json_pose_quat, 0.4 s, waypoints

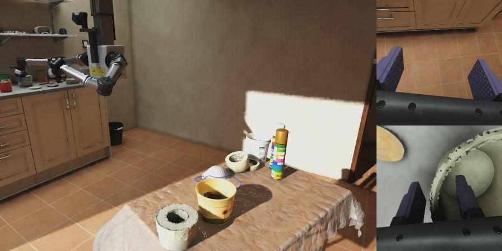R 443 -758 979, 11 -29 -95, -79 -61 10, 46. L 467 80 1063, -14 -78 -60, -99 17 2, 94. Base. Camera 1224 1969 1308, -72 -62 -31, -65 76 0
{"right": {"position": [0.443, -0.758, 0.979], "rotation": [0.109, 0.890, -0.428, 0.113], "gripper": 0.046}, "left": {"position": [0.467, 0.080, 1.063], "rotation": [0.345, 0.582, -0.681, 0.281], "gripper": 0.094}, "base": [0.000, 0.000, 0.000]}

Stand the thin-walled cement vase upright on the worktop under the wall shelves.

{"right": {"position": [0.442, -0.758, 0.985]}}
